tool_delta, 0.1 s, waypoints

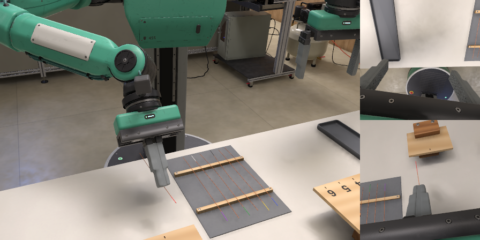R -22 393 461, 28 70 -66, -92 0 -39, 0. L 314 282 688, 0 100 0, -98 0 -19, 110. Camera 1258, 1 51 86, 100 -2 0

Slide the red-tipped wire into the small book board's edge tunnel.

R499529514499511501500 L500500500500500500500
